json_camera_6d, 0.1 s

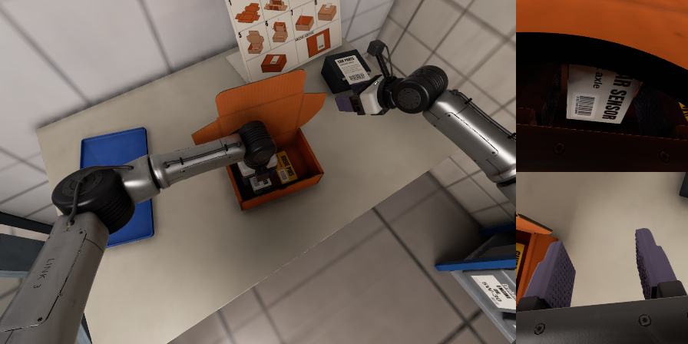R 240 -196 635, -48 -18 86, 73 -62 28, 56. L -2 5 701, 1 41 91, 94 -32 14, 67. Base. Head -6 66. Camera 677, 0 -41 -91
{"right": {"position": [0.240, -0.196, 0.635], "rotation": [-0.480, -0.762, -0.433, 0.733, -0.620, 0.279], "gripper": 0.056}, "left": {"position": [-0.002, 0.005, 0.701], "rotation": [-0.351, -0.852, 0.388, 0.936, -0.323, 0.138], "gripper": 0.067}, "base": [0.000, 0.000, 0.000], "head": [-0.107, 1.150]}

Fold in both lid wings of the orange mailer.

{"right": {"position": [0.240, -0.196, 0.635], "rotation": [-0.480, -0.763, -0.433, 0.733, -0.620, 0.279], "gripper": 0.056}, "left": {"position": [-0.002, 0.005, 0.699], "rotation": [-0.351, -0.852, 0.389, 0.936, -0.323, 0.138], "gripper": 0.071}, "base": [0.000, 0.000, 0.000], "head": [-0.107, 1.151]}
